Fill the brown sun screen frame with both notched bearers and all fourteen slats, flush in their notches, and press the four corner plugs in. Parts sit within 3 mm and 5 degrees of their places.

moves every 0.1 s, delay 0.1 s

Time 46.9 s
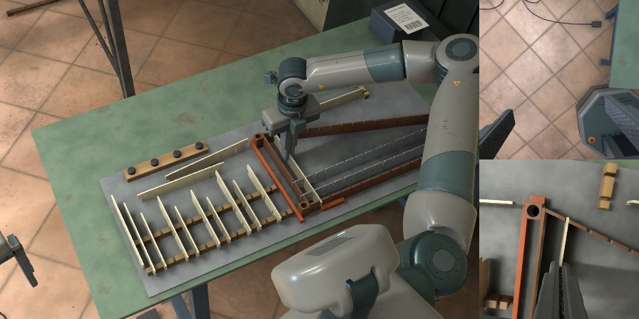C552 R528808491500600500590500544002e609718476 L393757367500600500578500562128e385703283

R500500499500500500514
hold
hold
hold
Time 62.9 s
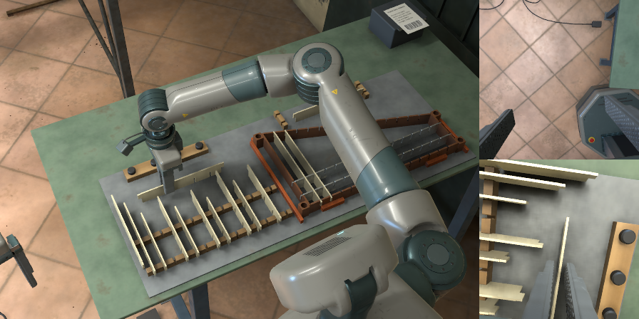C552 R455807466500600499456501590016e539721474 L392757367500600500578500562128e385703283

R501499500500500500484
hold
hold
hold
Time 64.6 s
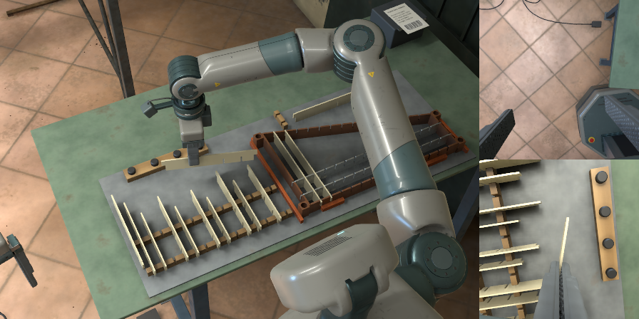C552 R474789471500600500488500599002e557709476 L392757367500600500578500562128e385703283

R550499515500525500500
R550499514500525499500
R550499514500525499500
R550499514500526499500
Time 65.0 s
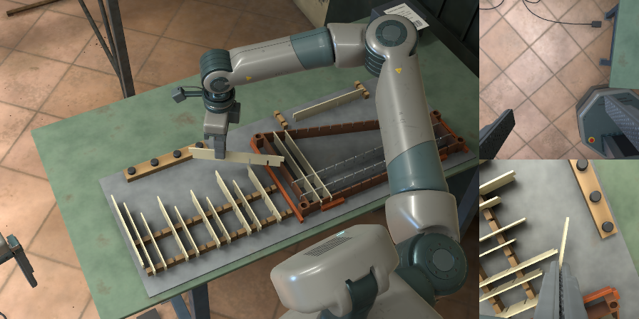C552 R489789476499600500515500599002e572707478 L392757367500600500578500562128e385703283

R550499515500526500500
R550499515500525500500
R551499514499525500500e546503496
R550500514499525500500
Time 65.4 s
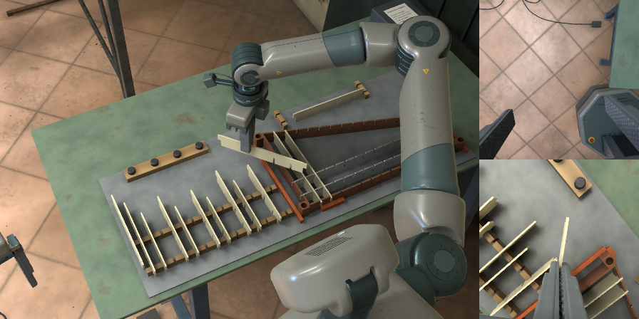C552 R503789481499600500539500592002e587708478 L392757367500600500578500562128e385703283

R550499514500525500500
R550500514500525499500
R550500514500525499500
R549500514500525499500
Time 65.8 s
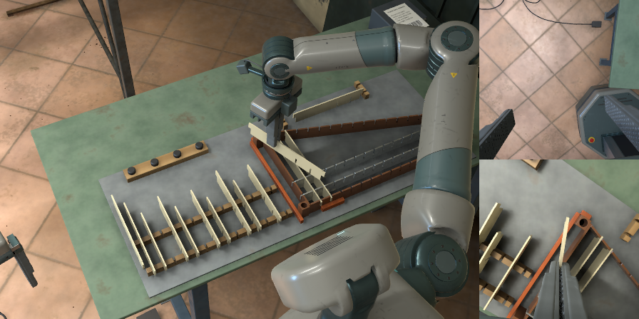C552 R520789486499600500565501576002e603709476 L393757367500600500578500562128e385703283

R549503514500525499500e541508488
R547506513500524500500
R541512511500521500500
R534518509500517500500
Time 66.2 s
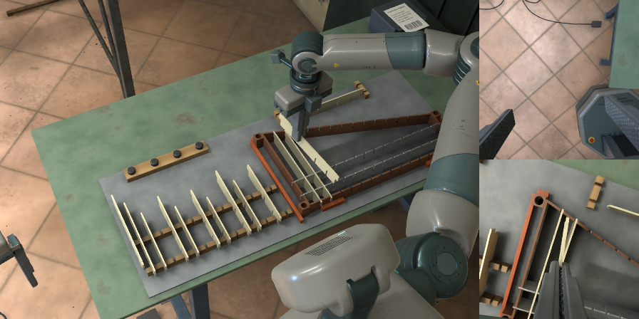C552 R535790491499600500583501555002e617712473 L393757367500600500578500562128e385703283

R522520506500512499500
R512519503
R505512501
R502506499
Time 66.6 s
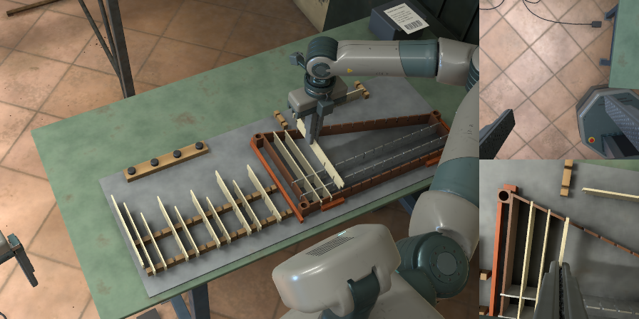C552 R542796493500600500590500544002e623717471 L393757367500600500578500562128e385703283

hold
hold
hold
hold
hold
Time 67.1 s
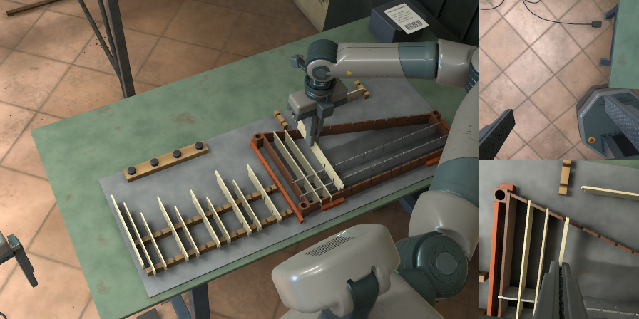C552 R542798493500600500590500544002e624717471 L393757367500600500578500562128e385703283

hold
R500499499
hold
R499499499
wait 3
R501498499498500499500
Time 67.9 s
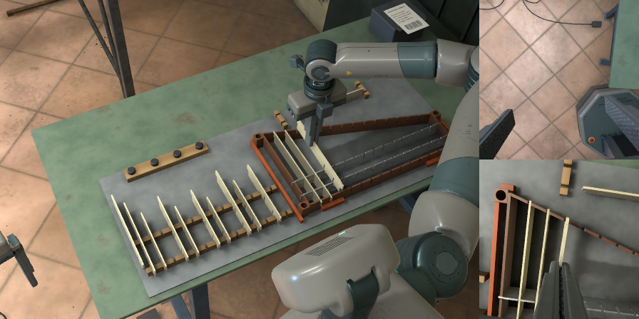C552 R542798493500600500590500544002e623717471 L393757367500600500578500562128e385703283

R501497498496500498500
R501497498495500498500
R500497498495500498500
hold
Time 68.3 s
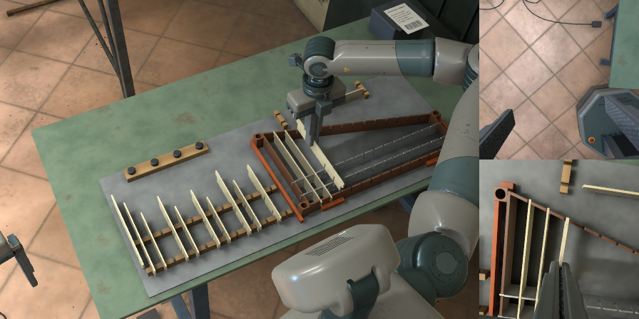C552 R542797493502600496590500544002e622717471 L393757367500600500578500562128e385703283

hold
hold
hold
R502500499
R502502498
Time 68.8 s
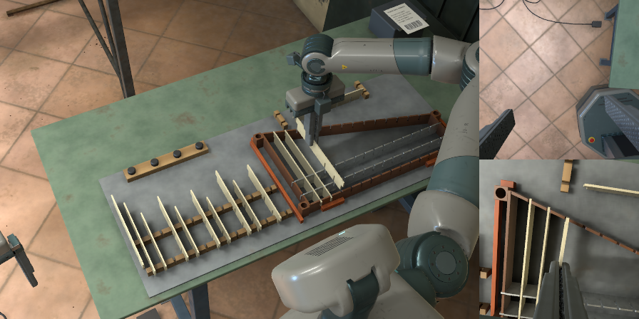C552 R542797493503600494590500544002e621717472 L393757367500600500578500562128e385703283

R502503498
R501505499
R501507499
R501510499
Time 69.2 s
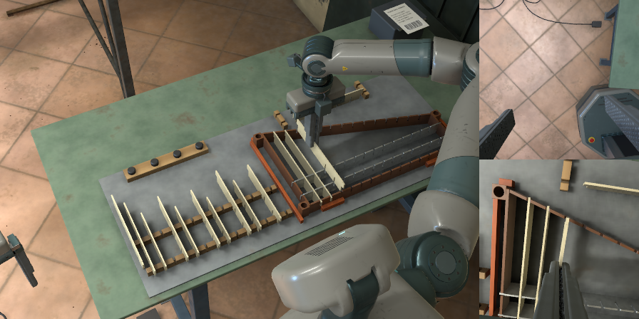C552 R542798493503600494590500544002e621717472 L393757367500600500578500562128e385703283

R501511499
R500511499
R500509499
R500508499
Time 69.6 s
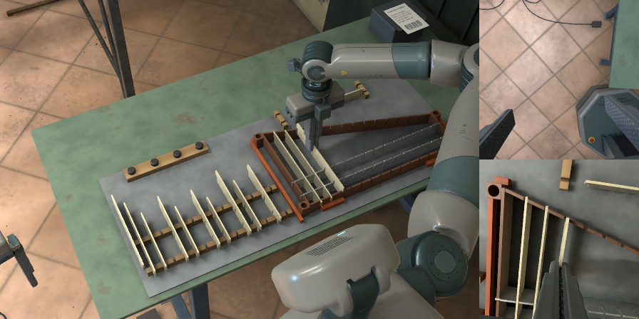C552 R542802493503600494590500544002e621719472 L393757367500600500578500562128e385703283

R501508499
R501510499
R501511499
R501509499e495500502
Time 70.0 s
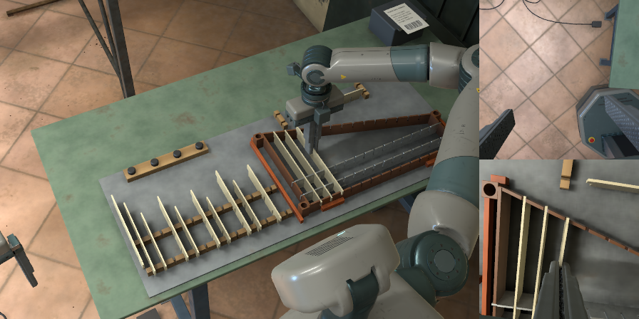C552 R542805493503600494590500544002e621720473 L393757367500600500578500562128e385703283

R501506499
hold
hold
hold
